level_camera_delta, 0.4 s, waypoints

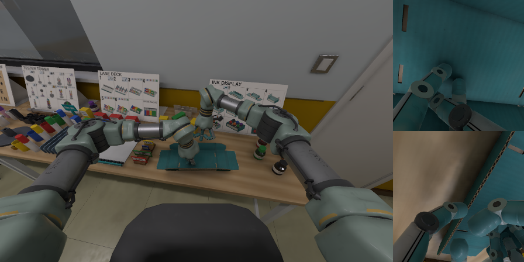R 26 512 473, -12 98 -13, -15 -15 -98, 12, tips 0 3 145, 17 10 109, -16 10 109. L -19 546 367, 14 98 14, 70 -19 69, 28, tips 0 -34 130, 11 -12 155, -15 -8 155. Base. Head 0 44. Camera 1414, 0 69 72, 100 0 0

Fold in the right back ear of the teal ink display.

R594484509503584493498t500497502i500500500m500500501 L501514501500500499510t500500500i512502502m497495501 B500500500
